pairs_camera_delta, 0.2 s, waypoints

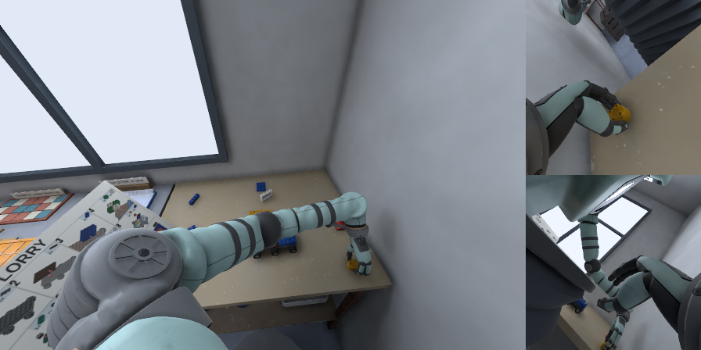R 208 374 263, -41 -6 91, -30 -93 -20, 35, tips 13 16 104, 18 63 106, 4 64 105. L 297 293 574, 5 78 63, -26 -60 76, 26, tips 13 -19 104, 20 -58 105, 6 -58 105. Base. Head 40 35. Camera 623, -6 -78 -63

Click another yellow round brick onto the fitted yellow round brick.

R: position x=+0 y=+0 z=+0 rotation rx=+0.0 ry=+0.0 rz=+0.0 grip=-1 thumb thumb_x=+0 thumb_y=+0 thumb_z=+0 index index_x=+0 index_y=+0 index_z=+0 | L: position x=-7 y=-13 z=-7 rotation rx=+0.0 ry=+0.2 rz=+0.2 grip=-15 thumb thumb_x=+1 thumb_y=-11 thumb_z=-2 index index_x=-1 index_y=+4 index_z=-1 middle middle_x=+0 middle_y=+5 middle_z=-2 | base forward=+0 left=+0 turn_left=+0.0
